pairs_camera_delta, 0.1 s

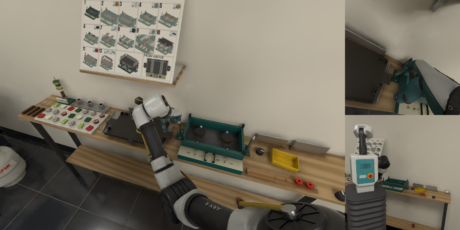R -17 49 744, 1 76 65, 48 -57 66, 62, tips 15 8 124, 24 85 126, 6 86 125, -10 40 66, -21 39 60. Base. Head -28 40. Camera 662, 1 -76 -65

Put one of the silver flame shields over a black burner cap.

position x=-3 y=+16 z=+49 rotation rx=-0.1 ry=-6.8 rz=-5.2 grip=+1 thumb thumb_x=+0 thumb_y=+0 thumb_z=+0 index index_x=+0 index_y=+0 index_z=+0 middle middle_x=+0 middle_y=+0 middle_z=-1 ring ring_x=+0 ring_y=+0 ring_z=+0 little little_x=+0 little_y=+0 little_z=+0 | base forward=+0 left=+0 turn_left=+0.0
